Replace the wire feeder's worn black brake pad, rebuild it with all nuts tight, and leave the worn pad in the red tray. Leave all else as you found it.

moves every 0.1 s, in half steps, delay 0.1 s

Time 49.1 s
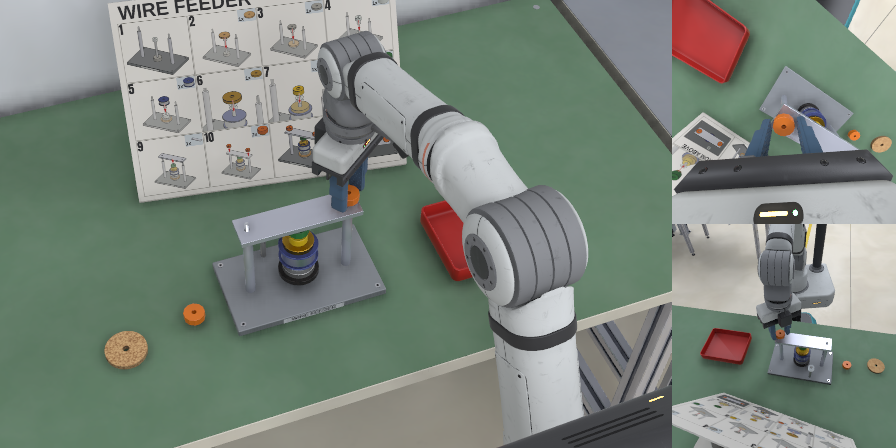C549 R506772498500600500449500414035e547695416

R500500500498376499500
R500500500498374499500
R500500500500374500500
R500498500500376500500
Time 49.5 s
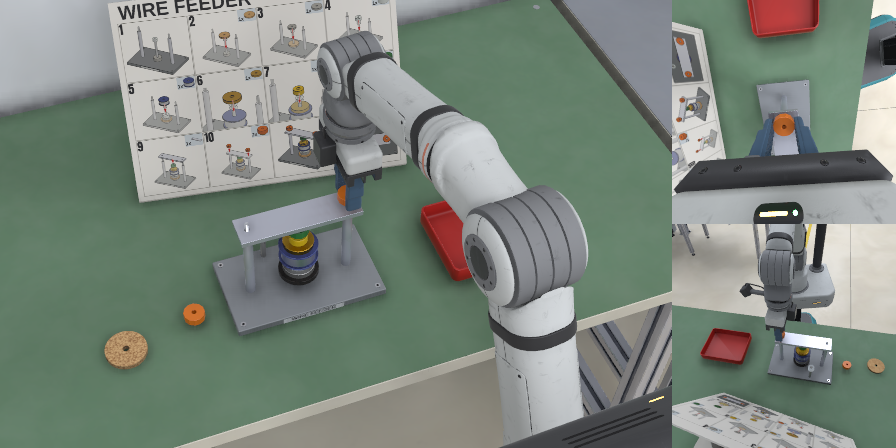C549 R506772498501600500545500411028e546695416

R500498500498376499500
R500498500498376499500
R500498500498376499500
R500498500498374499500
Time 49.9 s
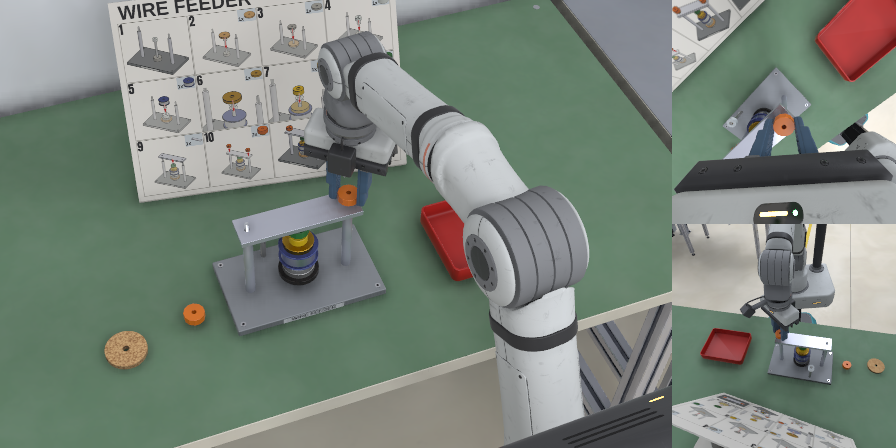C549 R506772498500600500598500479028e547695416

R500498500498374499500
R500498500500376500500
R500498500500376500500
R500496500500376500500
